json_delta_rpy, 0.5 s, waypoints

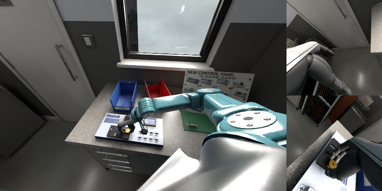R 382 -147 54, 0 -1 -100, 70 71 -1, 26, tips 15 26 124, 24 66 125, 6 66 124. L 419 320 352, 0 0 -100, -100 0 0, 96, tips 15 12 123, 21 -106 124, 4 -106 125. Base. Head -37 41. Camera 104 -51 565, 60 -45 -66, -60 -80 0

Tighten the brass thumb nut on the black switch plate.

{"right": {"position": {"x": 2.5, "y": -1.0, "z": 1.2}, "rotation": {"roll": 0.6, "pitch": 0.1, "yaw": 51.6}, "grip": 0.28, "thumb": {"thumb_x": 0.1, "thumb_y": -0.7, "thumb_z": 0.0}, "index": {"index_x": 0.0, "index_y": 1.3, "index_z": -0.1}, "middle": {"middle_x": 1.0, "middle_y": 1.5, "middle_z": 1.0}}, "left": {"position": {"x": 0.2, "y": 0.1, "z": 0.1}}, "base": {"forward": -0.1, "left": 0.0, "turn_left": 0.0}}
